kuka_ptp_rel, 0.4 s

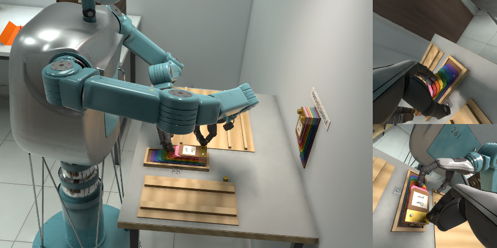R joints 101 21 -106 77 132 -82 -104, 447 -79 66, 1 1 -100, -88 48 0, 0, tips 12 42 122, 17 51 123, 5 47 122. L joints 57 17 -73 127 37 -78 -1, 339 -65 45, 32 -1 -95, -1 100 -1, 65, tips 15 -7 124, 21 -86 125, 4 -87 125. Torso joints 272. Base. Camera 390 -1080 808, 0 83 -56, 100 5 7

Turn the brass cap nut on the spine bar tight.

R: PTP_REL {A1 6.52, A2 13.99, A3 -8.30, A4 22.24, A5 -6.44, A6 35.71, A7 43.49}
R: SET_thumb({thumb_x -1.1, thumb_y 0.8, thumb_z 0.6})
L: PTP_REL {A1 -0.13, A2 -0.09, A3 -0.14, A4 -0.15, A5 -0.20, A6 0.10, A7 -0.01}
L: GRIP(65.3)
SET_torso({t1 1.1})
